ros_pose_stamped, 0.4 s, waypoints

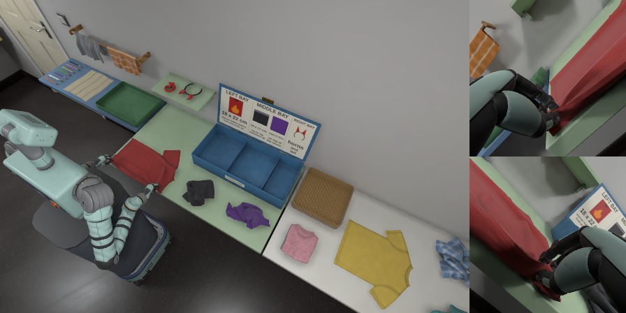R 275 -182 21, 50 0 -87, 87 0 50, 0, tips 12 36 103, 20 46 104, 2 47 105. L 277 189 22, 50 0 -87, -87 0 -50, 0, tips 13 -38 102, 18 -49 106, 2 -46 104. Base. Camera -81 -924 1385, 48 28 -83, 51 -86 1
right_pose: {position: {x: 0.2753, y: -0.1821, z: 0.0209}, orientation: {x: 0.685, y: 0.682, z: 0.182, w: 0.182}}
right_gripper: {position: 0.0000}
right_thumb: {thumb_x: 0.0125, thumb_y: 0.0360, thumb_z: 0.1027}
right_index: {index_x: 0.0199, index_y: 0.0460, index_z: 0.1043}
right_middle: {middle_x: 0.0021, middle_y: 0.0474, middle_z: 0.1046}
left_pose: {position: {x: 0.2768, y: 0.1887, z: 0.0216}, orientation: {x: -0.682, y: 0.684, z: -0.181, w: 0.185}}
left_gripper: {position: 0.0000}
left_thumb: {thumb_x: 0.0134, thumb_y: -0.0378, thumb_z: 0.1019}
left_index: {index_x: 0.0182, index_y: -0.0493, index_z: 0.1055}
left_middle: {middle_x: 0.0023, middle_y: -0.0459, middle_z: 0.1036}
base: {forward: 0.0000, left: 0.0000, turn_left: 0.000}

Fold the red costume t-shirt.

right_pose: {position: {x: 0.2769, y: -0.1828, z: 0.0209}, orientation: {x: 0.685, y: 0.681, z: 0.184, w: 0.184}}
right_thumb: {thumb_x: 0.0167, thumb_y: 0.0615, thumb_z: 0.0882}
right_index: {index_x: 0.0163, index_y: 0.0292, index_z: 0.0962}
right_middle: {middle_x: 0.0038, middle_y: 0.0380, middle_z: 0.1000}
left_pose: {position: {x: 0.2785, y: 0.1895, z: 0.0215}, orientation: {x: -0.682, y: 0.683, z: -0.183, w: 0.186}}
left_thumb: {thumb_x: 0.0166, thumb_y: -0.0607, thumb_z: 0.0889}
left_index: {index_x: 0.0167, index_y: -0.0285, index_z: 0.0957}
left_middle: {middle_x: 0.0035, middle_y: -0.0384, middle_z: 0.0997}
base: {forward: -0.0001, left: 0.0000, turn_left: 0.000}
